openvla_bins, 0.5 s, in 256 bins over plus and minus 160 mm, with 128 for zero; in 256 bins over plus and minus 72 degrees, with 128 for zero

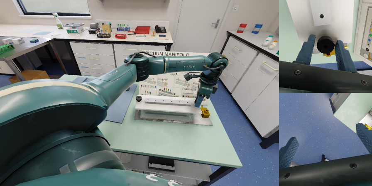R 356 6 98, 0 76 64, -68 -48 56, 110. L 290 43 572, 0 76 65, 43 -58 69, 38. Base. Head 47 40. Camera 510, 0 -77 -64

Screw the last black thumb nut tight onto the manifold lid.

128 128 128 128 128 128 255 128 128 128 128 132 131 1 128 128 128 128 128
